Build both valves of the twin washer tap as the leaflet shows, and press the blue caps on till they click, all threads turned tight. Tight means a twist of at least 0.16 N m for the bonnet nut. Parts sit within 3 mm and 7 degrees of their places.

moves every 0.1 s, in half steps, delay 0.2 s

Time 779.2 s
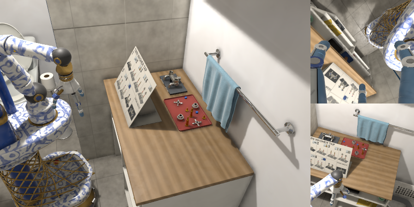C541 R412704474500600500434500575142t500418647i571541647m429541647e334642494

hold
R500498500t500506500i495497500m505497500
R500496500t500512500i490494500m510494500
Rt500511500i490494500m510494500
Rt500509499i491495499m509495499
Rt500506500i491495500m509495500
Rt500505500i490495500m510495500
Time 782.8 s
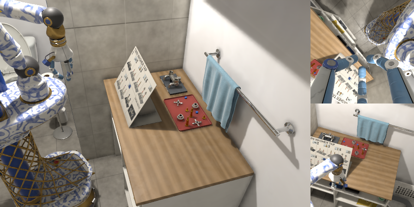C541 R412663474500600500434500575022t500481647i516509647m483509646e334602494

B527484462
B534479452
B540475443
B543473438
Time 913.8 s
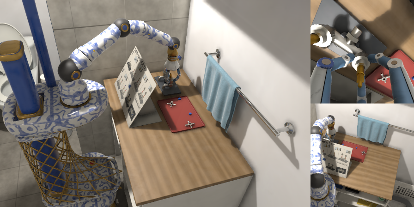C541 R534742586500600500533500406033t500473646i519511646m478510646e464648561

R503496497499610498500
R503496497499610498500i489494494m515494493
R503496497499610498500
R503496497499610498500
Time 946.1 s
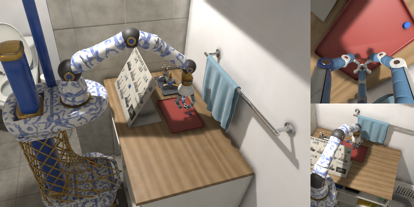C541 R550741529501600500585499553038t500473646i523513646m476513646e478641524

R469454599
R468454597
R470454596
R469454599e472490546
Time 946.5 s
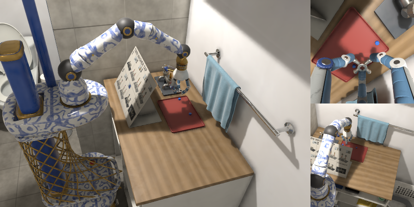C541 R543731550501600500585499553038t500473646i523513646m476513646e471635534

R471456598e474496545
R470462596e479502542
R472472590
R479498569
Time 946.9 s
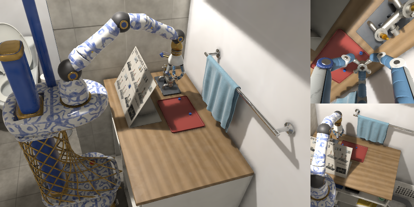C541 R537721571501600500585500553038t500473646i523513646m476513646e465632544

R485522546
R492530523
R498526507
R500516500
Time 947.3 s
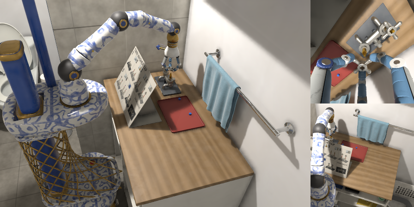C541 R532720586500600499585500553038t500473646i523513646m476513646e463635551

R499506498502498499500
hold
hold
hold
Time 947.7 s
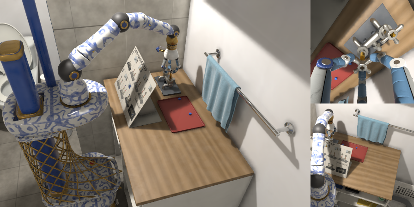C541 R532724587501600500585500553038t500473646i523513646m476513646e464636551

R499500502
R495502504
R497506503
R498510501
R500512500
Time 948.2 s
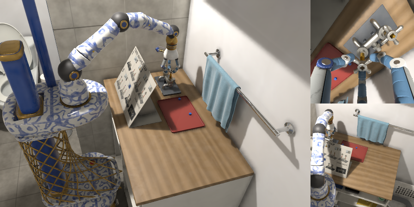C541 R531724588501600500584499554038t500473646i523513646m476513646e463636551

R500510500
R500510500
R499510498
R499510498m511495495
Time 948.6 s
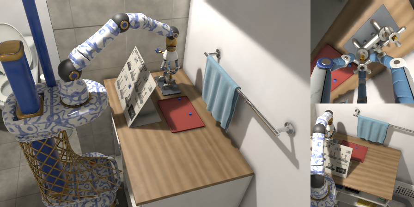C541 R531727588501600500584499554038t500473646i523513646m476513646e464637552

R500508500
R500510500
R500510500
R500510500
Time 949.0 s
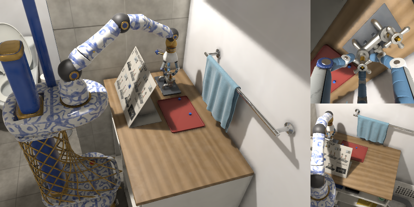C541 R531729588501600500584499554038t500473646i524513646m477514646e464638552

R500510500
hold
R500498500
hold
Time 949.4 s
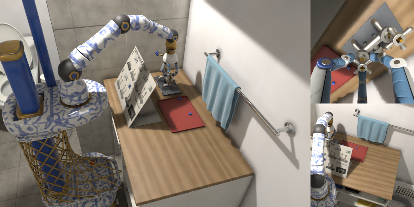C541 R531731588501600500584499554038t500473646i524513646m477514645e465639552

hold
Rm510494497
hold
hold
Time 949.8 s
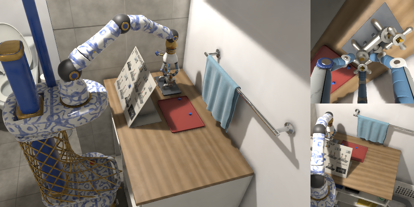C541 R531731588501600500584499554038t500473646i524513646m477514645e465639552

R499500498t500504499i494497498m506496498
Rt500501500i499499500m501499500
Rt500499500i501500500m499500500
Rt500499500i501501500m499501500
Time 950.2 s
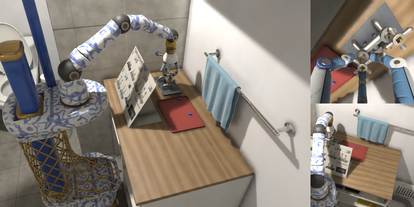C541 R531731588501600500584499554039t500473646i524514646m476514646e465639552

Rt500498500i502501500m498501500
Rt500497500i502501500m498501500
Rt500497500i503502500m498502500
Rt500497500m498501500
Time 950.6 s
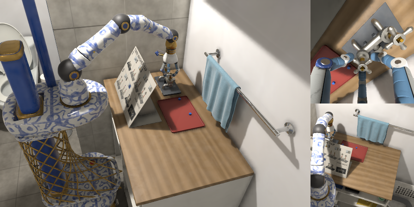C541 R531731588501600500584499554043t500471646i526515646m474515646e465638552

Rt500498500
Rt500498500m498500500
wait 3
Rm500501500
R500494500
R500482500
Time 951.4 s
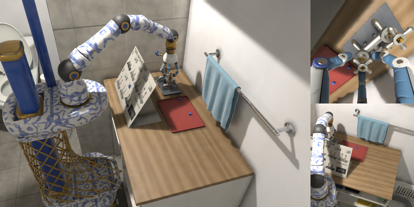C541 R531731588501600500584499554050t500467646i529516646m471516646e465639552

R500466500
R501450498
R505446482
R514460448
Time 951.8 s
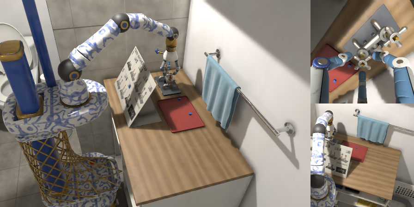C541 R531726588501600500584499554050t500467646i529516646m471517646e464637552

R522486418
R526516405
R527538402500500500500
R527546400
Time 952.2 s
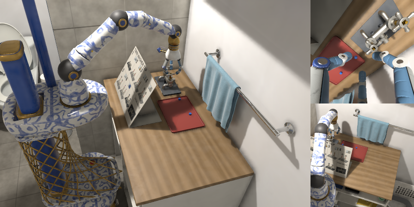C541 R534720575501600501584499554050t500467646i529516646m471517646e463632546

R527548400
R529548402
R534548404499500498500
R544548408
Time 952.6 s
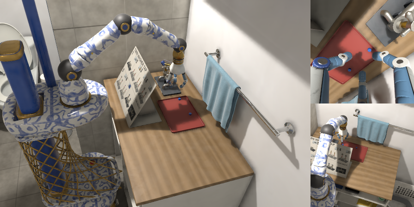C541 R540730554501600501584499554050t500467646i529516646m471517646e468632537

R552548416
R563546431
R566542447
R556542463
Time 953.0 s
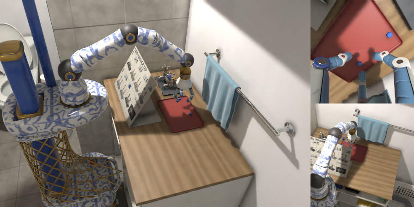C541 R551740535501600501584499554050t500467646i529516646m471517646e477640528

R537540477
R517534489
R506524498
hold
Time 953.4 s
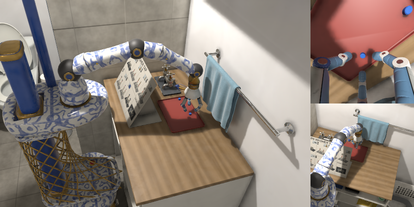C541 R561749527501600501585499553050t500467646i529516646m471517646e485656523

R501502502
hold
hold
R500504500t500504500i497498500m503498500
R500506500t500510500i492495500m508495500
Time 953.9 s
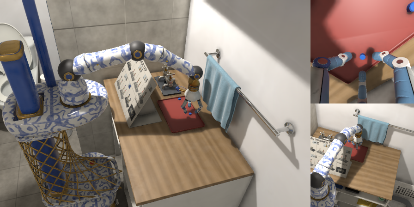C541 R561751527502600501585498553050t500467646i529516646m471517646e485658522

R502510499t500507500i495497500m505497500
R502512499t500504499i495497499m505497499
R501514498t500501500i499500500m501499500
R501514498t500504500i496498500m504497500
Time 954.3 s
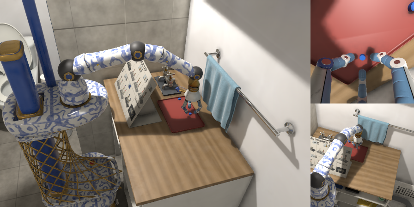C541 R561753527502600501585498553037t500474646i523513646m476514647e486660522

R502514499
R500512500t500501500i499499500m501499500
R500510500t500503499i496498498m505498498
R500510500t500501500i499499500m501499500
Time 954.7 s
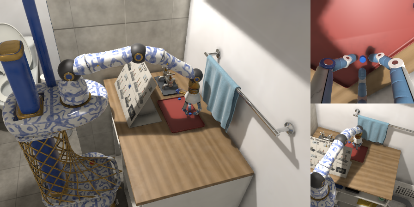C541 R562756527502600501585498553030t500477646i520512646m480512646e486662522

R500508500t500502499i497498499m503498499
R500504500t500504499i494497498m506497498
Rt500508497i490495496m510494496
hold
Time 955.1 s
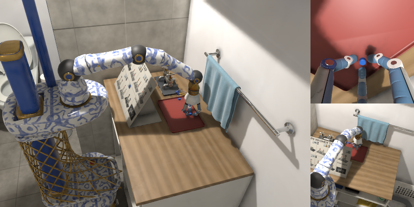C541 R562758527502600501585498553026t500479646i518510646m482510646e487663522

Rt500496502i505503503m495503503
Rt500493503i508504504m492505504
Rt500496502i505502503m496503503
Rt500503499i496498498m504498498
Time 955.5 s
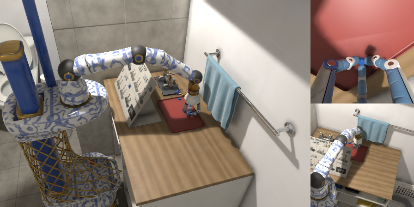C541 R562758527502600501585498553013t500484644i512507644m488507644e487663522

Rt500506498i491495496m509495496
Rt500506498m508495496
hold
Rt500503499i497498499
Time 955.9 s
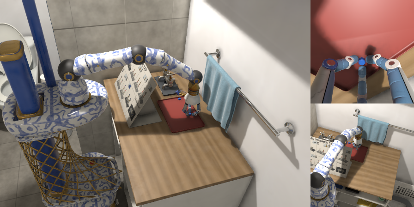C541 R562758527502600501585498553016t500483645i513508644m487508645e487663522

hold
R500488500m504498499
R500474500t500503499i496498499
R498454501
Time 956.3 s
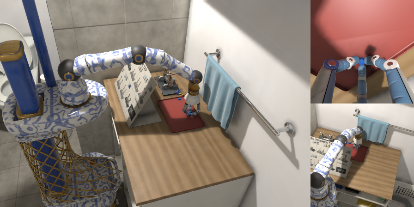C541 R562758527502600501585498553012t500484645i512507644m489506644e487663522

R495440504t500504499i496497498
R477430519500500500500i496497498m504497498
R459428537m505497498
R439440556t500503499i497498499
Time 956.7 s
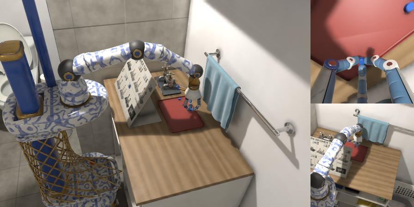C541 R561748528502600501585498553011t500485645i511507645m489506645e485657522

R428456565i498499499
R424466568t500497503i504503504m495503504
R449478545t500497502i503502502m497502502
Rt500496502i505503503m496503503
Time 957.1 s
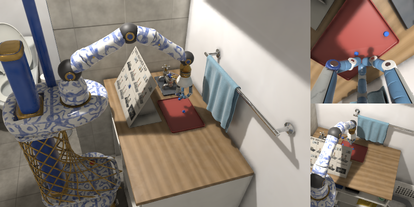C541 R548736540503600501584497553002t500489644i508504643m493504643e476639528

Rt500500501i502501501
R500500500500500500500t500498500i503502501m496502501
R500504508t500493500i507504500m492504500
R506512519500502500500t500493500i506504500m493504500
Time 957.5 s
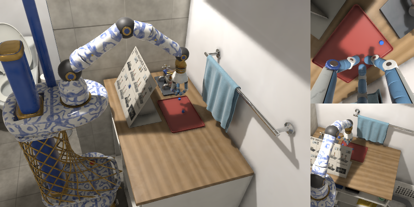C541 R543734544502600501584498554011t500485647i512507646m489507646e472634531

R512522532501504502500
R513530542499504502500
R515538552499504502500
R517544558501504502500
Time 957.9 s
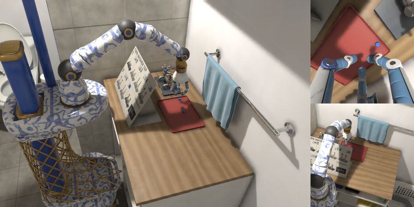C541 R545738549502600500585499552026t500479647i518510646m482510646e473637533

R515546550
R510542535500502500500
R506534521
R503526510
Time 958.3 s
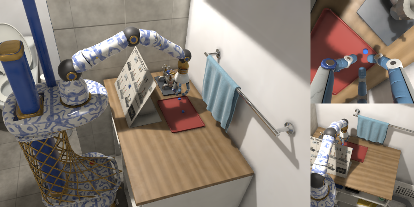C541 R548747560500600500587500550026t500479647i518511646m482511646e478649539

R501516502
R499506498
hold
hold
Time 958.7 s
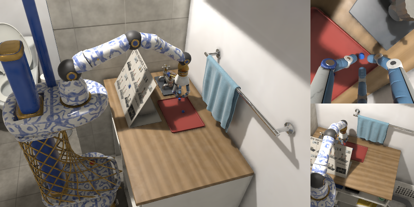C541 R549752562500600500587500549026t500479647i518511646m482511646e479654541

R500498500500486500500t500501500m501499500
R500500500500468500500t500503499i498499499m503498499
R500500500500450500500t500506498i494496497m507496497
R500500500501436502500t500501500i499499500m501499500
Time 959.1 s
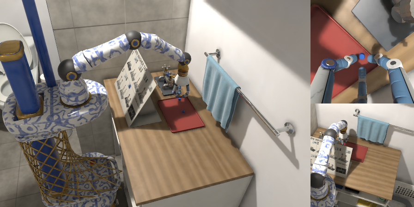C541 R549752561500600500583500556026t500479647i518511646m482510646e479654541

R499500498501428502500t500499501i501500501m498501501
R499502498500426500500
R499502498500428500500
R501502498500428500500
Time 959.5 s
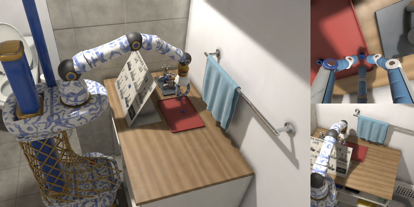C541 R549752561500600500548500588021t500481646i516509646m484509646e480654538

R500500500502428501500
R500500500501430502500
R500500500500442500500
R499502498500458500500
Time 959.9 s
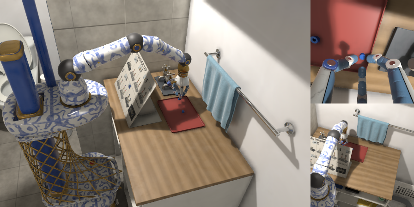C541 R549752561500600500496500600023t500481647i517510646m483510646e481654534

R499500498500478500500
hold
hold
R499508502
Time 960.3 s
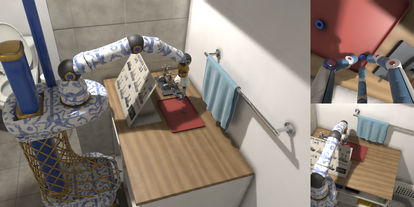C541 R549752561500600500470500595023t500481647i517510646m483510646e482655533

R498516501
R500522500
R500524500
R500518500
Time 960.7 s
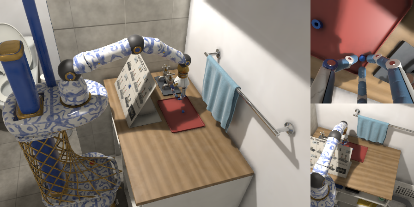C541 R549755561500600500470500595023t500481647i517510646m483510646e482656533

R500512500
hold
hold
Rt500503500i498499500m502499500
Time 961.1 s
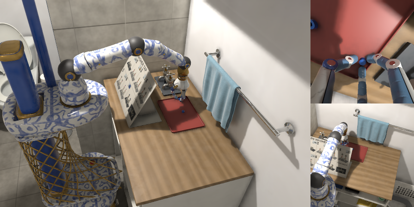C541 R549758561500600500470500595023t500481647i517510646m483510646e483658533

Rt500505500i496498500m504498500
Rt500505500
Rt500504500i496498500m504498500
Rt500502499i498499499m503498499
R498502501t500505498i494496497m506496497
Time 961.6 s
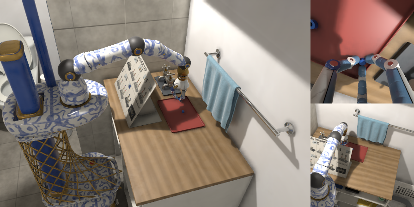C541 R549758561500600500470500595015t500485647i514508646m486508646e483658533

Rt500506497i492496496m508496496
Rt500506497
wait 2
R500486500t500505498
R500468500
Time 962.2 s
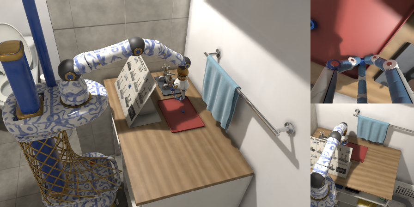C541 R549758561500600500470500595011t500487646i512507646m488507646e483658533

R500448500
R501432502
R498416507
R496406514
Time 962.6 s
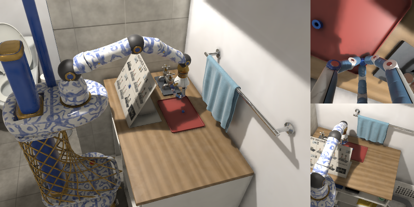C541 R549752561500600500470500595011t500487646i512507646m488507646e482654533

R486410531
R479420548
R471436565
R465450577
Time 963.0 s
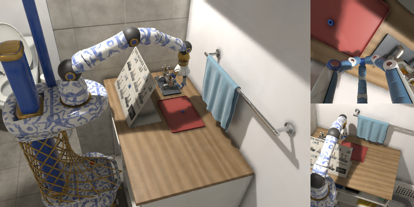C541 R547733564500600500470500595011t500487646i512507646m488507646e478645533

R461462585
R459468587
R459470587
R459474587
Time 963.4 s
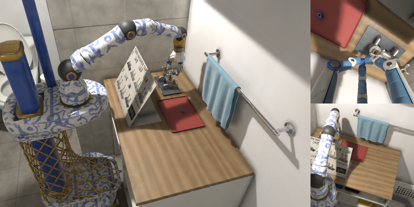C541 R540722580500600499470501595011t500487646i512507646m488507646e473640540

R461480585
R463490580
R472510559
R483530534
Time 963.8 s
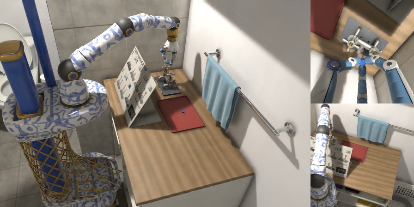C541 R531716599500600499470501596011t500487646i512507646m488507646e468642550

R492534517
R497526505
R500514500
hold
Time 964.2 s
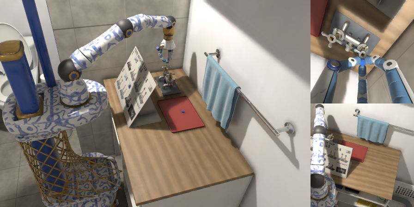C541 R527720608500600499470501596011t500487646i512507646m488507646e467646556

hold
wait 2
R500502500
R502506499
R502510499
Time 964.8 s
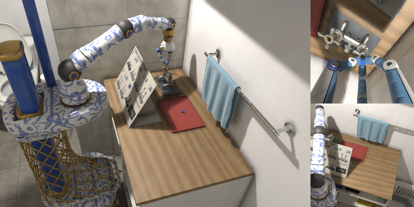C541 R527722608500600500470500595011t500487646i512507646m488507646e468647556

R500510500
R500510500
R500510500
R500510500
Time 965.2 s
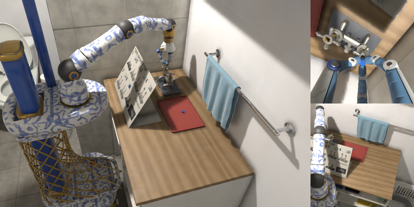C541 R528724608500600500470500595011t500487646i512507646m488507646e468648556

R500508500
R500508500
R500510500
R499510498
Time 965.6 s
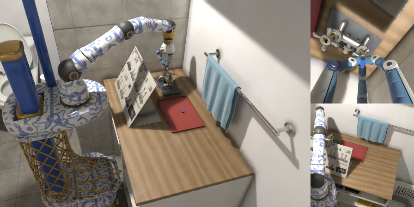C541 R528726608500600500470500595011t500487646i512507646m488507646e468649556

R500498500
hold
hold
hold
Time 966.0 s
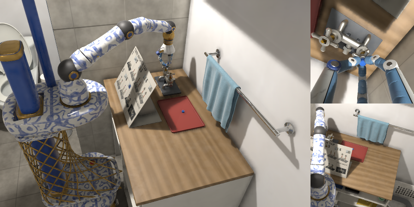C541 R528727608500600500470500595011t500487646i512507646m488507646e468649556

hold
hold
R499500498t500506497i490495495m510495495
Rt500512494i484491490m516491490
Rt500514492i482490488m518490488
